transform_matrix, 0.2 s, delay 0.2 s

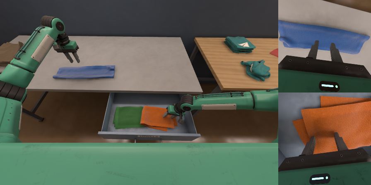R 421 -209 682, 1 29 -96, 2 96 29, 54. L 691 420 958, 0 0 -100, 0 100 0, 34. Base. Head 0 54. Camera 128 1 1391, 58 0 -81, 0 -100 0
right matrix: -1.000 0.023 0.007 0.421 0.024 0.956 0.292 -0.209 0.000 0.292 -0.956 0.682; gripper: 0.054
left matrix: -1.000 -0.004 -0.002 0.691 -0.004 1.000 -0.001 0.420 0.002 -0.001 -1.000 0.958; gripper: 0.034
base: 0.000 0.000 0.000
head: 0.000 0.948

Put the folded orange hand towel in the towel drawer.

right matrix: -0.987 -0.155 -0.037 0.421 -0.159 0.972 0.173 -0.208 0.009 0.177 -0.984 0.706; gripper: 0.055
left matrix: -1.000 -0.004 -0.002 0.691 -0.004 1.000 -0.001 0.419 0.002 -0.001 -1.000 0.959
